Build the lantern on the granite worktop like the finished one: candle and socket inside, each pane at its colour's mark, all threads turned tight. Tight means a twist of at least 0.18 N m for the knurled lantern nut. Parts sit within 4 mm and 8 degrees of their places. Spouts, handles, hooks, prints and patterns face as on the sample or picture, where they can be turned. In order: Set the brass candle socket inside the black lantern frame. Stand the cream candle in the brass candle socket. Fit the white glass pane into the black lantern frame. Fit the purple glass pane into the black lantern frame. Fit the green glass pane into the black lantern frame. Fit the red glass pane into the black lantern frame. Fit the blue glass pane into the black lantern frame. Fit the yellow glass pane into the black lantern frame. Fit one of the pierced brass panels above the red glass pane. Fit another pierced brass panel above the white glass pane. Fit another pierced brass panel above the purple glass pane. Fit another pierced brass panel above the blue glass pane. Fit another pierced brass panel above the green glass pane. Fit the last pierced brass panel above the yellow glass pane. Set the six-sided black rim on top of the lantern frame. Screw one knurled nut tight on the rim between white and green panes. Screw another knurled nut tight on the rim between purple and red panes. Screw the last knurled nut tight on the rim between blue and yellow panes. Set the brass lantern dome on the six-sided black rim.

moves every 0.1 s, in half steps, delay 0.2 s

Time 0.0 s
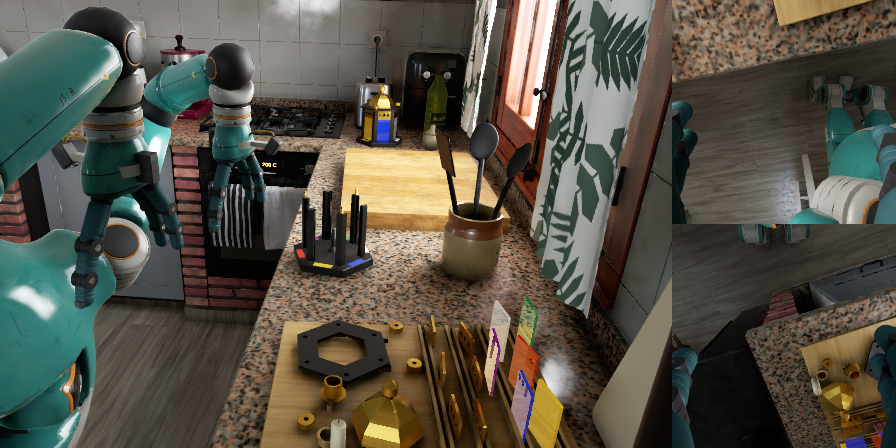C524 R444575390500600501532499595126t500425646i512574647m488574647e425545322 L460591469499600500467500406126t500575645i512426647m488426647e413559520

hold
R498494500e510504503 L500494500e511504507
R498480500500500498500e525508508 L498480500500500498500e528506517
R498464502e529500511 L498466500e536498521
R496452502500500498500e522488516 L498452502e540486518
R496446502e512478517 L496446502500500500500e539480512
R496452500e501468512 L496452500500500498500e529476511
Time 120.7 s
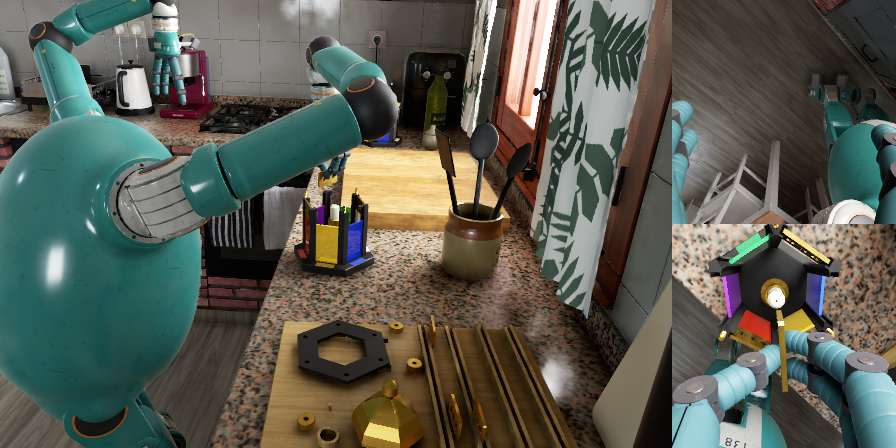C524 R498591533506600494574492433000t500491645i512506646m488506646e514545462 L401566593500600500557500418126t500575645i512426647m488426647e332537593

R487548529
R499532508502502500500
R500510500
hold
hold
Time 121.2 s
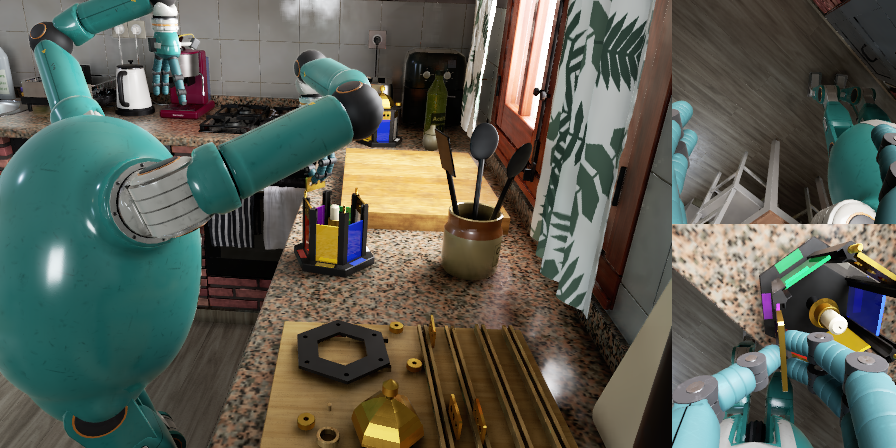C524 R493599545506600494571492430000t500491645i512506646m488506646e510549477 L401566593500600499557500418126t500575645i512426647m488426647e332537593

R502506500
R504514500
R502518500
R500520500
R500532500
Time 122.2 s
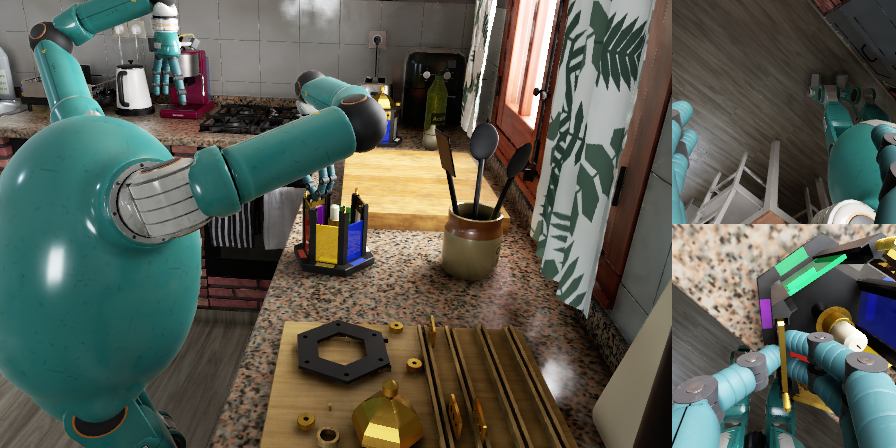C524 R493610545506600495571492430000t500491645i512506646m488506646e512554477 L401566593500600499557500418126t500575645i512426647m488426647e332537593

hold
R500502500t500515493i500488495m500488495
Rt500505498i500496498m500496498
R500500500t500499500i500501500m500501500
R500496500t500498500i500502500m500502500
R500482500t500497500i500503500m500503500
R502460498t500496500i500504500m500504500
R509432485500496500500t500491500i500509500m500509500e494460482
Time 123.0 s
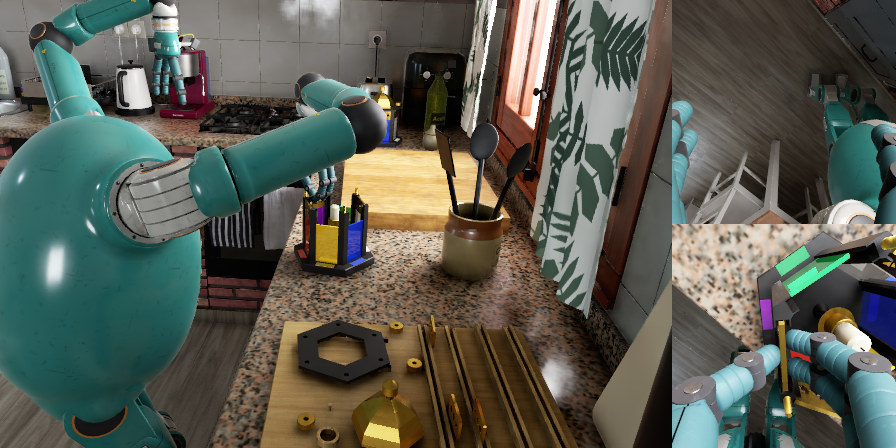C524 R493611545506600494571492430003t500489645i512509647m488509647e512555477 L401566593500600499557500418126t500575645i512426647m488426647e332537593

R521418468500492500500t500493500
R536434440500488500500
R550464415500486500500i500503500m500503500
R559488402500482500500
R561506402498480500500
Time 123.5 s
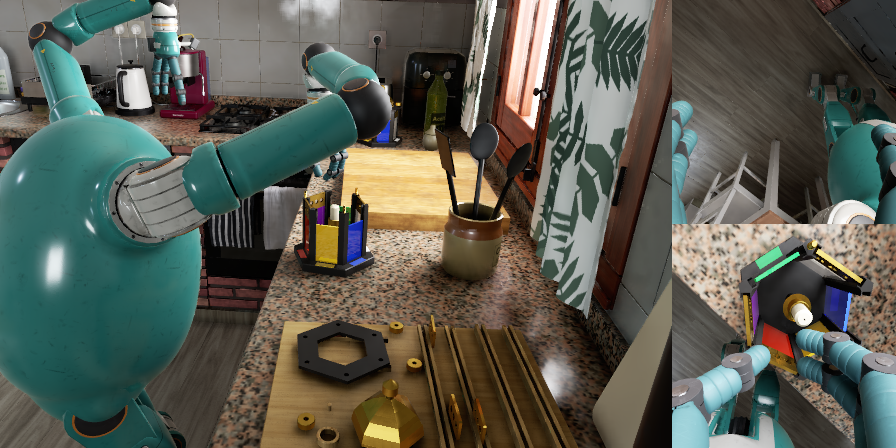C524 R499594536506600495576492435019t500481645i512517647m488517647e513547469 L401566593500600499557500418126t500575645i512426647m488426647e332537593

R559518404498478500500
R557528404498476500500e512520394
R557536404500476500500e504520393
R555544408500476500500e496522398
R555548408498474500500
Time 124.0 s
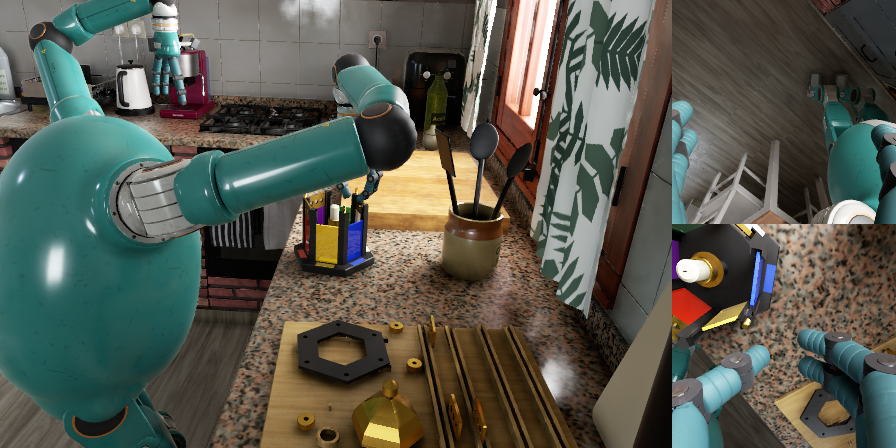C524 R515598509507600497587492452020t500481645i512518647m488518647e519550440 L401566593500600499557500418126t500575645i512426647m488426647e332537593

R556546410500474500500
R554548410500476500500
R554546410500476498500
R554548410498478500500
R555548408498480500500
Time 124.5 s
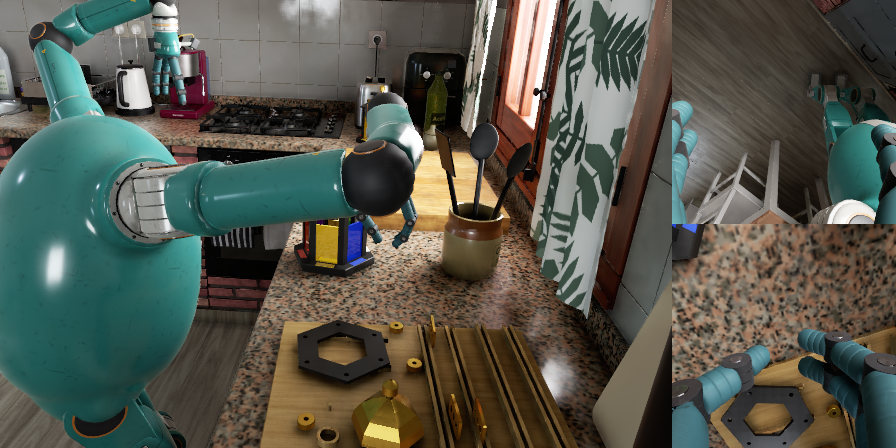C524 R530611484508600499596492473020t500481645i512518647m488518647e515557413 L401566593500600499557500418126t500575645i512426647m488426647e332537594

R554546410500482500500
R552544415500484498500
R543538430500488498500
R533530447500492500500
R517516472
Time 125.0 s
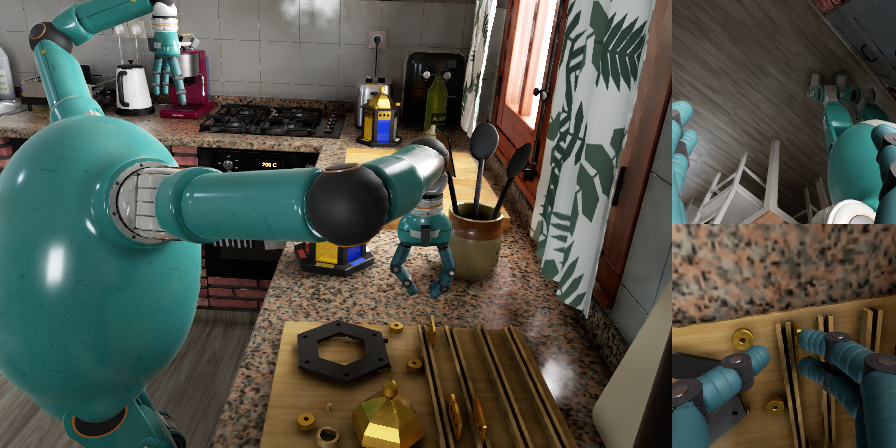C524 R544623460508600500599492490020t500481645i512518647m488518647e505559395 L401566593500600499557500418126t500575645i512426647m488426647e332537594

R505504491
hold
hold
R498520500498498498500t500503501i500496500m500496500
R498542500t500504501i500495500m500495500
R498546500i500495500m500495500
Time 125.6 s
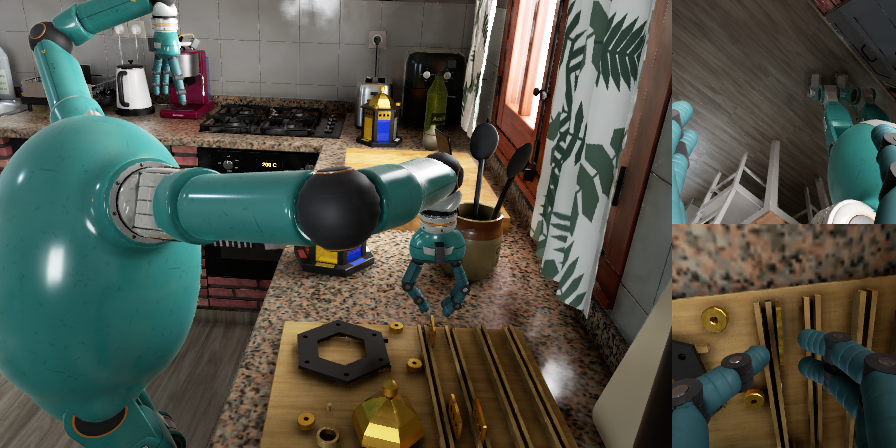C524 R548626454508600500599492493020t500481645i512518647m488518647e503559392 L401566593500600499557500418126t500575645i512426647m488426647e332537593

R498536502t500505500i500495500m500495500
R498522500t500506500i500495500m500495500
Rt500506500i500495500m500495500
Rt500506500i500495500m500495500
Rt500506500i500495500m500495500
